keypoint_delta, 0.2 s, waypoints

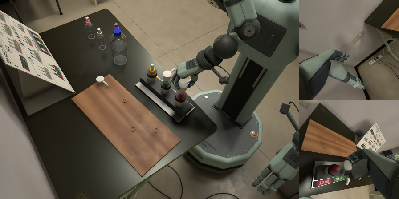R 127 667 510, -1 100 4, -100 -1 -1, 23, tips 14 22 104, 20 58 105, 6 57 105, -8 36 47. L 311 612 193, 0 100 0, 73 0 69, 81, tips 13 10 103, 18 -89 104, 3 -89 105, -11 -90 102. Base. Camera 827, 1 83 56, 100 -1 0

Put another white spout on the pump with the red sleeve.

R500506500486501500515501500t500506498i499497499m500497499r500500500 L500500501500500499499499499 B500500500
